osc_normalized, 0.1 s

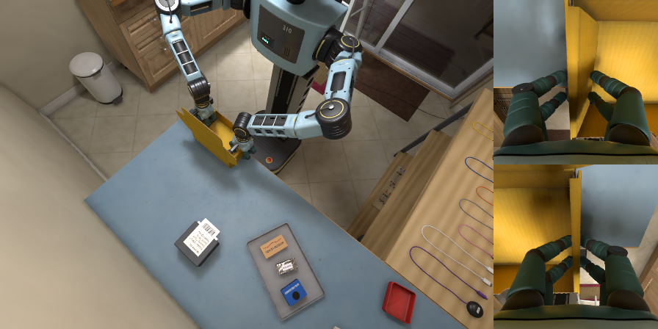R 440 -106 50, 0 0 -100, -1 -100 0, 2, tips 19 -9 130, 19 10 130, -19 10 130, -19 -9 130. L 440 115 38, 0 0 -100, 0 -100 0, 33, tips 19 28 130, 19 -21 129, -19 -22 130, -19 27 130. Base. Camera 779 396 963, -31 -23 -93, -66 75 3

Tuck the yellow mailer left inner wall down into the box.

[0.000, 0.000, 0.000, 0.000, 0.000, 0.000, 0.99, 0.000, 0.000, 0.000, 0.000, 0.000, 0.000, 0.000, 0.000, 0.000, 0.000, 0.000, 0.000, 0.001, 0.002, -0.005, 0.000, 0.000, 0.000, 0.55, 0.000, -0.010, 0.002, 0.000, 0.009, 0.003, 0.000, 0.009, 0.001, 0.000, -0.007, 0.001, 0.000, 0.000, 0.000]
